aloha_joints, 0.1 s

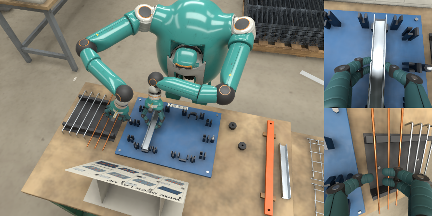R joints 82 59 -74 102 -104 101 -30, 464 -275 66, 0 -36 -93, 0 -93 36, 16, tips 0 -17 129, 12 16 130, -12 16 130. L joints 84 14 -73 97 -133 96 6, 441 -94 42, 46 1 -89, 1 -100 0, 26, tips 0 21 144, 12 -22 146, -12 -22 146. Torso joints 477. Base. Camera 1001 147 1045, -54 -18 -82, -26 96 -4
[1.467, 0.251, -1.272, 1.684, -2.323, 1.667, 0.098, 0.20, 0.000, 0.021, 0.144, 0.012, -0.022, 0.146, -0.012, -0.022, 0.146, 1.435, 1.033, -1.286, 1.781, -1.807, 1.761, -0.518, 0.12, 0.000, -0.017, 0.129, 0.012, 0.016, 0.130, -0.012, 0.016, 0.130, 0.477, 0.000, 0.000, 0.000]

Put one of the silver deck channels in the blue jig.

[1.456, 0.247, -1.285, 1.678, -2.335, 1.655, 0.102, 0.09, 0.000, -0.006, 0.132, 0.012, 0.001, 0.137, -0.012, 0.000, 0.137, 1.435, 1.032, -1.286, 1.781, -1.807, 1.761, -0.518, 0.12, 0.000, -0.017, 0.129, 0.012, 0.016, 0.130, -0.012, 0.016, 0.130, 0.477, 0.000, 0.000, 0.000]
